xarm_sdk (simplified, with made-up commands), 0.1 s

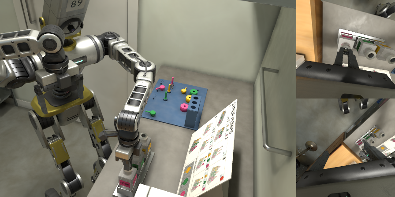R 364 -175 404, 0 0 -100, 0 100 0, 110. L 526 -47 159, 0 0 -100, -50 87 0, 15. Base. Camera 1006 -431 920, -58 55 -60, 67 74 5
right.set_servo_cartesian([363.7, -175.3, 404.1, 180.0, 0.0, 180.0])
right.set_gripper_position(850)
left.set_servo_cartesian([526.0, -46.8, 158.6, 180.0, 0.1, -150.2])
left.set_gripper_position(117)
base.move(0.0, 0.0, 0.0)

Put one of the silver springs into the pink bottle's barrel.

left.set_servo_cartesian([526.2, -46.6, 158.9, 180.0, 0.1, -150.2])
left.set_gripper_position(93)
